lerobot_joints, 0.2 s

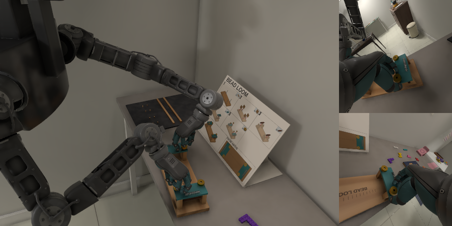R joints 26 20 -46 108 -1 -98 67, 521 -108 99, 1 1 -100, 92 -40 1, 36, tips 15 21 125, 24 72 125, 6 73 125, -10 42 62. L joints 62 22 -67 62 97 -99 -105, 526 110 99, -1 1 -100, 80 60 0, 36, tips 15 -21 124, 24 -71 125, 6 -73 126, -10 -40 64. Torso joints 411. Base. Camera 586 -791 866, -11 82 -56, 99 14 0
{"right_j1.pos": 26.5, "right_j2.pos": 20.2, "right_j3.pos": -45.5, "right_j4.pos": 108.2, "right_j5.pos": -1.4, "right_j6.pos": -97.6, "right_j7.pos": 67.1, "right_grip.pos": 38, "right_thumb_x.pos": 15.1, "right_thumb_y.pos": 21.4, "right_thumb_z.pos": 124.6, "right_index_x.pos": 23.9, "right_index_y.pos": 72.3, "right_index_z.pos": 125.2, "right_middle_x.pos": 6.0, "right_middle_y.pos": 72.9, "right_middle_z.pos": 125.4, "right_ring_x.pos": -10.1, "right_ring_y.pos": 41.9, "right_ring_z.pos": 61.8, "left_j1.pos": 61.5, "left_j2.pos": 21.6, "left_j3.pos": -67.2, "left_j4.pos": 62.1, "left_j5.pos": 96.8, "left_j6.pos": -98.6, "left_j7.pos": -105.4, "left_grip.pos": 37, "left_thumb_x.pos": 15.5, "left_thumb_y.pos": -21.1, "left_thumb_z.pos": 124.4, "left_index_x.pos": 23.7, "left_index_y.pos": -71.1, "left_index_z.pos": 124.9, "left_middle_x.pos": 6.4, "left_middle_y.pos": -72.6, "left_middle_z.pos": 125.6, "left_ring_x.pos": -10.1, "left_ring_y.pos": -40.4, "left_ring_z.pos": 63.8, "t1.pos": 411.3, "forward.pos": 0.0, "left.pos": 0.0, "turn_left.pos": 0.0}

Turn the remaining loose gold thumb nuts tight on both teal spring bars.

{"right_j1.pos": 26.5, "right_j2.pos": 20.6, "right_j3.pos": -45.5, "right_j4.pos": 108.4, "right_j5.pos": -0.9, "right_j6.pos": -97.0, "right_j7.pos": 66.4, "right_grip.pos": 37, "right_thumb_x.pos": 15.3, "right_thumb_y.pos": 21.7, "right_thumb_z.pos": 124.6, "right_index_x.pos": 23.9, "right_index_y.pos": 72.4, "right_index_z.pos": 125.1, "right_middle_x.pos": 6.0, "right_middle_y.pos": 72.4, "right_middle_z.pos": 125.4, "right_ring_x.pos": -10.2, "right_ring_y.pos": 41.3, "right_ring_z.pos": 64.9, "left_j1.pos": 61.5, "left_j2.pos": 22.0, "left_j3.pos": -67.5, "left_j4.pos": 62.5, "left_j5.pos": 97.2, "left_j6.pos": -97.9, "left_j7.pos": -104.6, "left_grip.pos": 37, "left_thumb_x.pos": 15.3, "left_thumb_y.pos": -21.3, "left_thumb_z.pos": 124.4, "left_index_x.pos": 23.7, "left_index_y.pos": -71.2, "left_index_z.pos": 124.9, "left_middle_x.pos": 6.3, "left_middle_y.pos": -72.1, "left_middle_z.pos": 125.6, "left_ring_x.pos": -10.1, "left_ring_y.pos": -40.6, "left_ring_z.pos": 65.3, "t1.pos": 411.2, "forward.pos": 0.0, "left.pos": 0.0, "turn_left.pos": 0.0}
